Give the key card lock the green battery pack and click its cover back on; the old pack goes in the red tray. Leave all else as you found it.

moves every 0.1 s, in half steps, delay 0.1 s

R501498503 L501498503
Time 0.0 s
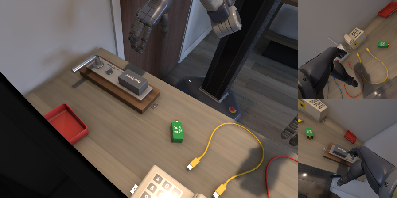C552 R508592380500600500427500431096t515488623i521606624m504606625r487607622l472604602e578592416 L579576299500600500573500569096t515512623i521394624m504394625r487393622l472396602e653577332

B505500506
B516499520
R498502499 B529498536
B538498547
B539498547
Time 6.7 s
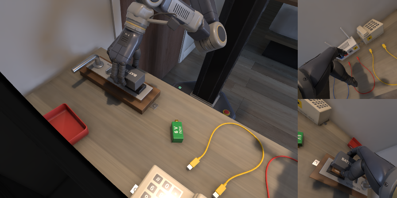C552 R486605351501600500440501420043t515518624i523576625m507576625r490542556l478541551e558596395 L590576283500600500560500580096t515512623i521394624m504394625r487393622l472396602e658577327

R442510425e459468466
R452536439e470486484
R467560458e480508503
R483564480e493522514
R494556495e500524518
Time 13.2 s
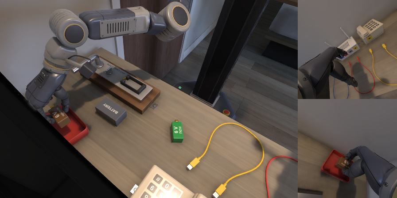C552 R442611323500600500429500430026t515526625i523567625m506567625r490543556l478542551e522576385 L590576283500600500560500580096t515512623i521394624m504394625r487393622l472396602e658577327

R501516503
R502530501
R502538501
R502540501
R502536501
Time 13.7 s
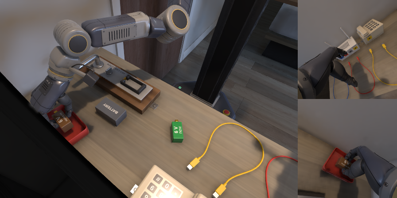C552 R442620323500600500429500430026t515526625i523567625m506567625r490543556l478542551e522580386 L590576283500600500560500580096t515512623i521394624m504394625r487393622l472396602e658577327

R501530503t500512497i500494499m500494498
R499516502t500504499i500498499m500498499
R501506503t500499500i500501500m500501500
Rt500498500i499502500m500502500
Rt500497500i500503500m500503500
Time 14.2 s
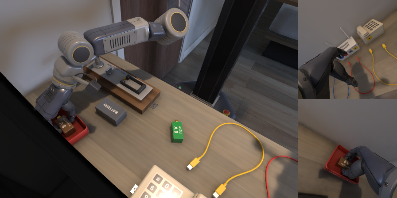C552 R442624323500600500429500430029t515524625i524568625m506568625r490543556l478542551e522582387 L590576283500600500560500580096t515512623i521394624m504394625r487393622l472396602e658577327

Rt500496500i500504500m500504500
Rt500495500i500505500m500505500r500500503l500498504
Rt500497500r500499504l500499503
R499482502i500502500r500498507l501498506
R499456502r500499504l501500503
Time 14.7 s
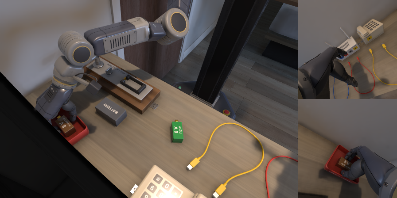C552 R442624323500600500429500430040t515519625i523574626m506574626r490542559l478541554e522582387 L590576283500600500560500580096t515512623i521394624m504394625r487393622l472396602e658577327

R512436504500504500500r500501503l500500503e512476486
R532428503500514500500r500500502l500500502e532478481
R559440499500520500500t500498500i500502500m500502500r500500502
R580460498500522500500
R593480498500524500500i500502500m500502500r500499501l501500501
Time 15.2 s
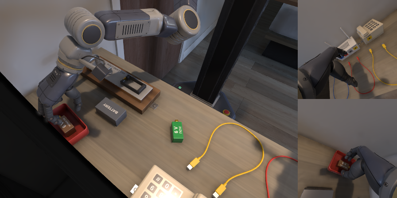C552 R454608322500600499420500440043t515518625i523576626m507576626r490541564l478540558e533579384 L590576283500600500560500580096t515512623i521394624m504394625r487393622l472396602e658577327

R598492499500524500500r500499501
R599498499503524499500
R600500498503526499500r500500501l500499501e567512510
R598500497500526500500e563508512
R600500498500524500500e558506514
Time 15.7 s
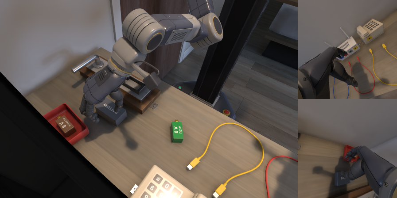C552 R479607321500600500409500459044t515517625i524577626m507577626r490540566l479539560e550584386 L590576283500600500560500580096t515512623i521394624m504394625r487393622l472396602e658577327

R600500498501524498500
R598500497501524498500
R598500497500524500500
R598500499500524500500
R596504498501524498500
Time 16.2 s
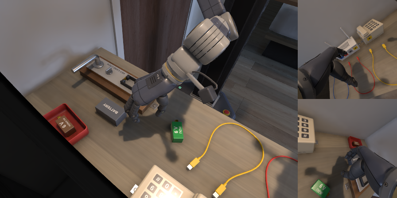C552 R507607320499600500402499481045t515517625i524577626m507577626r490540566l478539560e565586391 L590576283500600500560500580096t515512623i521394624m504394625r487393622l472396602e658577327

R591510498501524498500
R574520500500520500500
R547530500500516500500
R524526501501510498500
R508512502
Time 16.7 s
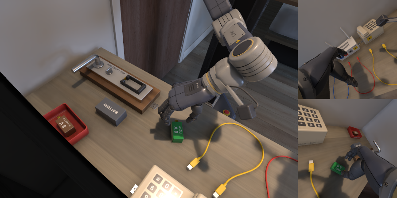C552 R526612319499600500400499500045t515517625i524577626m507577626r490540566l478539560e571584393 L590576283500600500560500580096t515512623i521394624m504394625r487393622l472396602e658577327

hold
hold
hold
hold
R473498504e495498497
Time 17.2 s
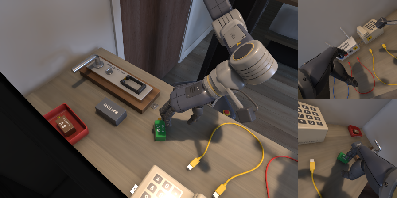C552 R527613319500600500400500501045t515517625i524577626m507577626r490540566l478539560e572584393 L590576283500600500560500580096t515512623i521394624m504394625r487393622l472396602e658577327

R449498507498496499500e487504495
R442498508498494499500e482506495
R448500509500496500500
R471498508
hold
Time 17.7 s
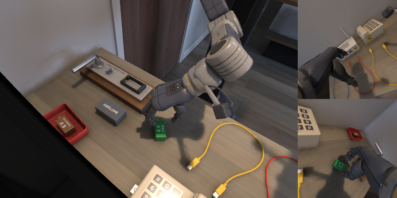C552 R514613320501600500400501498045t515517625i524577626m507577626r490540566l478539560e568585392 L590576283500600500560500580096t515512623i521394624m504394625r487393622l472396602e658576327

R501498503499498502500
hold
R499498502500500500500
R499498502
hold
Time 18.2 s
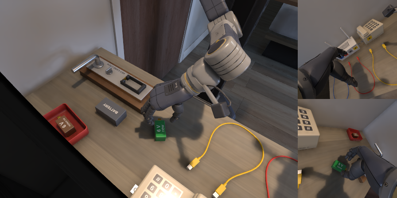C552 R514613320500600500400500497045t515517625i524577626m507577626r490540566l478539560e568586392 L590576283500600500560500580096t515512623i521394624m504394625r487393622l472396602e658577327

R501504503
R501526503
R499548502
R498554504
R498548504t500505500i500496500m500495500
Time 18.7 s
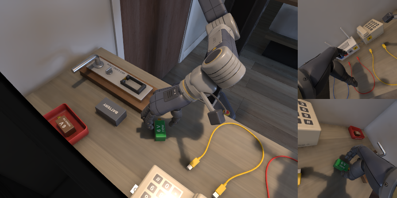C552 R514620320500600500400500497045t515517625i524577626m507577626r490540566l478539560e567588393 L590576283500600500560500580096t515512623i521394624m504394625r487393622l472396602e658577327

R501530503t500513500i500488500m500487500
R501510503i500488500m500487500
Rt500505500i500494500m500495500
Rt501504498i500500499m500500498r500500499l500500499
Rt501510496i499498498m499498497r500500497l501500497
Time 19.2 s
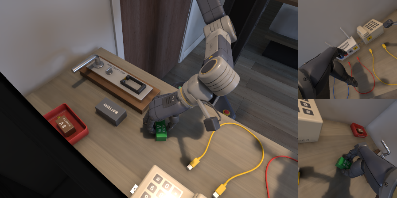C552 R514626320500600500400500497028t515524625i524568626m507568626r490540566l478539560e567591395 L590576283500600500560500580096t515512623i521394624m504394625r487393622l472396602e658577327

Rt502514496i499496498m499495497
Rt501512497i499494499r500500497l501501497
Rm500493498r500500497l501501497
Ri500493498
R499498502t501512497r500500497l500500498
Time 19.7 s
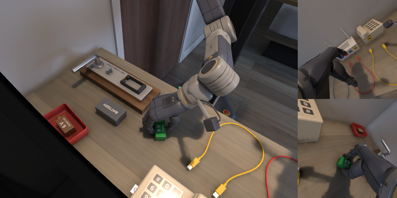C552 R514626320500600500400500497027t515527624i523568625m506568625r490540561l479540555e567591395 L590576283500600500560500580096t515512623i521394624m504394625r487393622l472396602e658577327

R499482502l500500498
R499454502i499494499r500501497l500500498
R497434505500492500500
R494426512500480500500t500512497r500501498l500501498e515486497
R489430526500472500500
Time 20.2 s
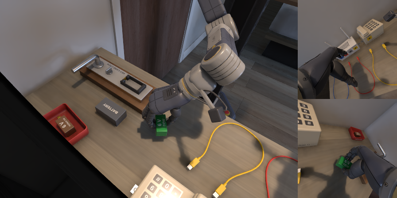C552 R514616321500600500400500493027t515527624i524568625m506568625r490541558l479540553e567589393 L590576283500600500560500580096t515512623i521394624m504394625r487393622l472396602e658577327

R479440541500468500500
R471456552500464500500r499501499l500501499
R466472561500464500500
R463484567500464500500
R462494568500464500500
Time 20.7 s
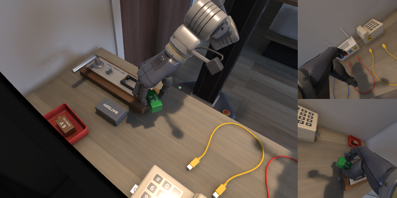C552 R507603333500600500408500461027t515527624i524568625m506568625r490542556l478541551e570592397 L590576283500600500560500580096t515512623i521394624m504394625r487393622l472396602e658577327

R461500568500466500500e489524517
R460500569502466501500e487518511
R462502570502466501500
R462506568500464500500
R468514558500466500500
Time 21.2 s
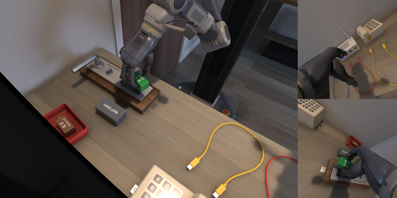C552 R495604354500600500428500430027t515527624i524568625m506568625r490542556l478542551e565600402 L590576283500600500560500580096t515512623i521394624m504394625r487393622l472396602e658577327

R476526542500472500500
R487526525500480500500
R495512511
hold
hold
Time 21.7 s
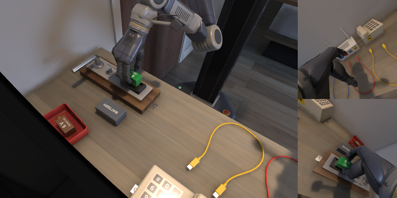C552 R491608359500600500440500420027t515527624i524568625m506568625r490542556l478542551e561604404 L590576283500600500560500580096t515512623i521394624m504394625r487393622l472396602e658577327

R501498503500500500500
R501504503
R503512504497498501500
R503518504
R501518503
R501518503
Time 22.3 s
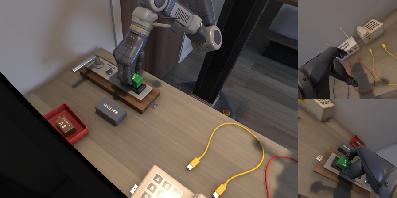C552 R492611359500600499440499420027t515527624i524568625m506568625r490542556l478542551e562606408 L590576283500600500560500580096t515512623i521394624m504394625r487393622l472396602e658577327

R501518503
R499514502t500506499i500497499m500497499
R499508502t500501500i500499500m500500501e504500500
Rt500499500i500502500m500502501
Rt500498500i500504500m500504501
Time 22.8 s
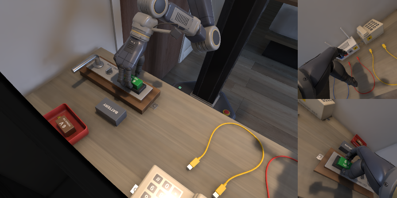C552 R492614359499600498440498420028t514525624i524568625m506567624r490542556l478542551e562608409 L591576283500600500560500580096t515512623i521394624m504394625r487393622l472396602e658577327

Rt500497500i500505500m500505501
Rt500495500i500505500m500508501r500499502l500499501
Rt501495500i500504500m500510502r501497503l501498505
Rm500511502r500499506l500499504
R499494502m500506502r500500504l501498504
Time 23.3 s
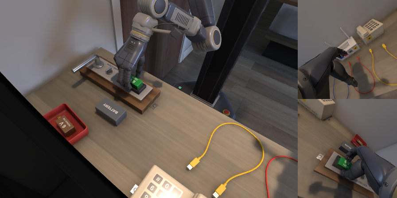C552 R492615359499600498440498420039t514520624i524574625m506572624r490541558l478540552e562608409 L590576283500600500560500580096t515512623i521394624m504394625r487393622l472396602e658577327

R496464498m500500501r500499503l501499504
R484448483t500493500i500507500m500504500r500500502l501500504
R459460452t500489500i500511500m500508499r500500502
R443482428r500500502
R436498420501500498500r500500502l500500501e455452448
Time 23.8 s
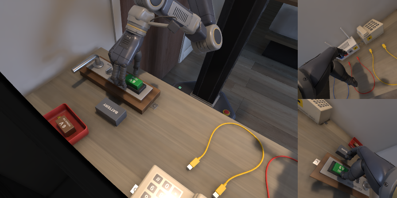C552 R486607352500600499440499420058t515510624i524584625m506584625r490540564l479539559e556599397 L591576283500600500560500580096t515512623i521394624m504394625r487393622l472396602e658577327

R441512427e459462461
R459526449499502502500
R476530472
R490518488r500500501
hold
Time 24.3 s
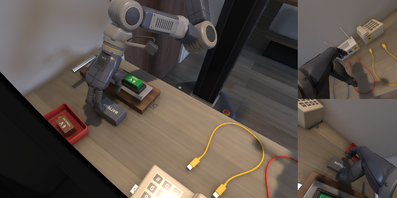C552 R474612337500600500440500420064t515507624i524586625m506586625r490540565l479539560e549594392 L590576283500600500560500580096t515512623i521394624m504394625r487393622l472396602e658577327

R501502503500500500500
hold
R501506503
R501524503
R501540503500498500500
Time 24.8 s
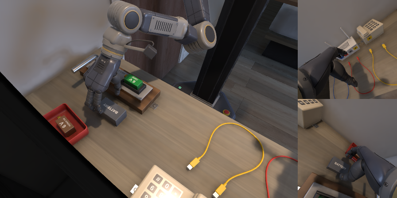C552 R475613336500600500440500420064t515507624i524586625m506586625r490540566l479539560e549594392 L590576283500600500560500580096t515512623i521394624m504394625r487393622l472396602e658577327

R500548504
R500548504
R501542503
R502530501t500508500i500492500m500494500
R501516503t500513500i500487500m500488500
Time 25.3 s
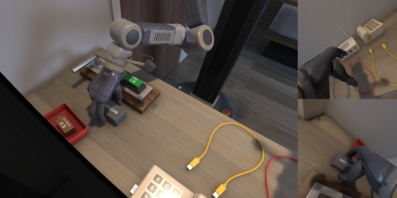C552 R475625337500600500440500420064t515507624i524586625m506586625r490540566l479539560e549600397 L590576283500600500560500580096t515512623i521394624m504394625r487393622l472396602e658577327

Rt500512500i500488500m500488500e503498499
R499500502t500511500i500488500m500488500
Rt500504500i500499500m500499500
Rt502523495i499492498m500493497r500501498l500500498
Rt504540488i498484496m499485494r500500497
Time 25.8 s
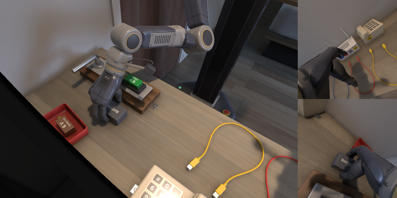C552 R475627336500600500440500420046t515514625i524575626m506575626r490540566l479539560e550601398 L590576283500600500560500580096t515512623i521394624m504394625r487393622l472396602e658577327

R501488503t505544484i498479495m499480493r500500497l501500497
R501460503i498478495r500500497
R500432504t504544483i497475493m500477492r500500497l501501498
R504414509r500500497l501500498e498464470
R515414523r500500497l500500498e506468476
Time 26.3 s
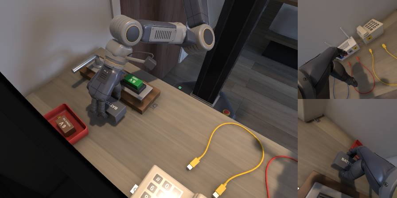C552 R475619337500600500440500420044t515518624i524576625m506577625r490540562l479540556e549598395 L590576283500600500560500580096t515512623i521394624m504394625r487393622l472396602e658577327

R533432549e521490495
R549456570r500501497l500500498e533512515
R559482582e542528533
R556504579l500501498e542536542
R543520560
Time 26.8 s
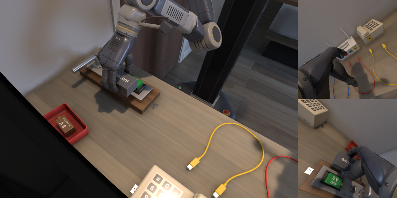C552 R485604351500600500440499420043t515518624i524576625m507577625r490541558l479540553e556597396 L590576283500600500560500580096t515512623i521394624m504394625r487393622l472396602e658576327

R527522539501500498500r500501499l500501499
R511514517
R502504505
Rr499501499l500501499
hold
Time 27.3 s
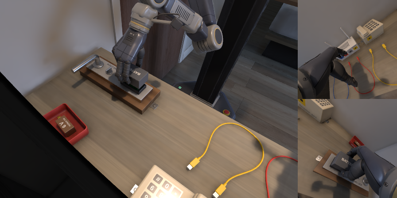C552 R492608359500600500440500420043t515518624i524576625m507577625r490542557l478541552e561603403 L590576283500600500560500580096t515512623i521394624m504394625r487393622l472396602e658577327

R499506502500502500500
R499522502500504500500
R501532503
R501530503498502499500
R501526503
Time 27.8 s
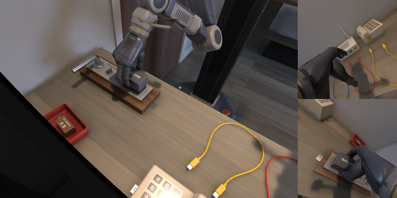C552 R492613359500600500439500421043t515518624i524576625m507577625r490542556l478542551e562607408 L590576283500600500560500580096t515512623i521394624m504394625r487393622l472396602e658577327

R499524502
R499522502
R501524503
R498530504
R498528504
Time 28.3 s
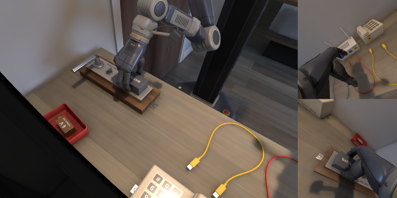C552 R492617359500600498438499421043t515518624i523576625m507576625r490542556l478542551e562609411 L591575283500600500560500580096t515512623i521394624m504394625r487393622l472396602e658577327

R498522504
R498512504
R498504504e503496495
R500498504e504494493
R500494504
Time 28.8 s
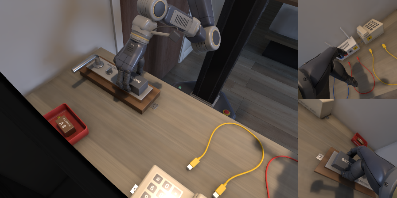C552 R492616359501600499438500421043t515517624i523576625m507576625r490542556l478542551e562608409 L590576283500600500560500580096t515512623i521394624m504394625r487393622l472396602e658577327

hold
hold
Rt502528493i499485497m499486496
R500498504t500505500i500497500m500497500
Rt500499500i500501500m500501500
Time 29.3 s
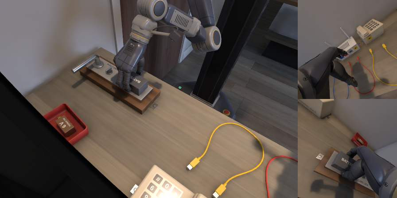C552 R492616359501600500438500421044t515517624i524576625m507576625r490542556l478542551e562608409 L590576283500600500560500580096t515512623i521394624m504394625r487393622l472396602e658577327

Rt500498500i499502500m500502500
Rt500497500i499503500m500503500
R499500502t500493500i500505500m500505500r500499502l500499501
Rt500490500i500511500m500511500r500497503
R499496502t500496500i500506500m500506500r500499506l501498505
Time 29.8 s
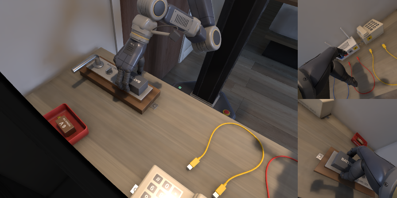C552 R492616359501600500438500421060t515509624i524584626m507584625r490541558l478541552e562608409 L590576283500600500560500580096t515512623i521394624m504394625r487393622l472396602e658577327

R501474503t500492500i500510500m500510500r500499504l501499503
R501450503t500489500i500511500m500511500r500500503l501499505
R504430509t500490500i500508500m499508500r500500502l500499504
R511420517t500495500r500500502l500499504
R522424532r500500502e503462463
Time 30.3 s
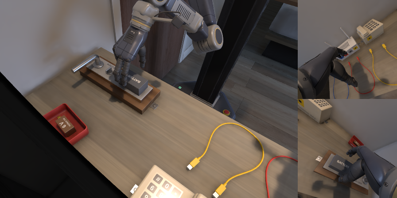C552 R493604360500600499438500421085t515497624i523597626m506597626r490540563l478539558e561603403 L590576283500600500560500580096t515512623i521394624m504394625r487393622l472396602e658577327

R533436544r500500502e511466474
R533450544r500500502e519470481
R526466536e523470485
R514484521e518480491
R504496509
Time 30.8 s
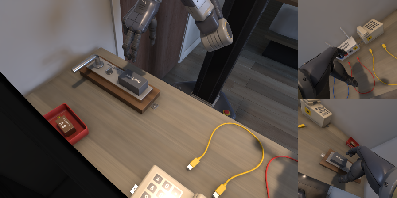C552 R500590370500600499438499421085t515497625i523597626m506597626r490540566l478539559e565594396 L590576283500600500560500580096t515512623i521394624m504394625r487393622l472396602e658577327

hold
hold
hold
hold
hold
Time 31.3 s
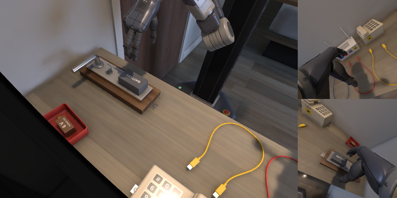C552 R500590370501600500438500421085t515497625i523597626m506597626r490540566l478539559e566593396 L590576283500600500560500580096t515512623i521394624m504394625r487393622l472396602e658577327

hold
hold
hold
hold
hold
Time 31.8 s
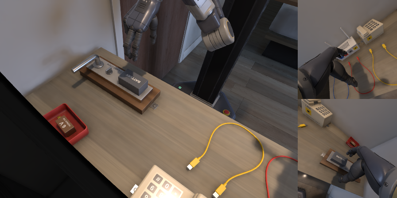C552 R500590370501600500438500421085t515497625i523597626m506597626r490540566l478539559e566593396 L590576283500600500560500580096t515512623i521394624m504394625r487393622l472396602e658577327

done
